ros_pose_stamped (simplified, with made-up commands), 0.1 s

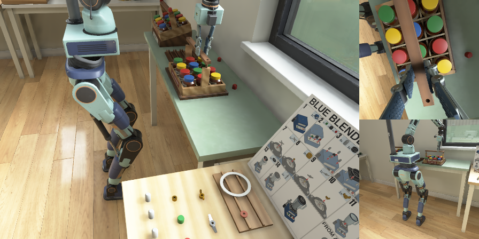R 438 -221 982, -3 11 -99, 100 1 -3, 23. Base. Camera 64 -1199 1395, 23 77 -60, 97 -25 4
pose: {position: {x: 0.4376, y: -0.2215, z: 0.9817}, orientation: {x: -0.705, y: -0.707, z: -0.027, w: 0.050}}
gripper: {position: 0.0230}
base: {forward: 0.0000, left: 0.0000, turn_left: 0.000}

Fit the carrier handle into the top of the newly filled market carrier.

pose: {position: {x: 0.4376, y: -0.2213, z: 0.9717}, orientation: {x: -0.704, y: -0.708, z: -0.028, w: 0.050}}
gripper: {position: 0.0101}
base: {forward: 0.0000, left: -0.0001, turn_left: 0.000}
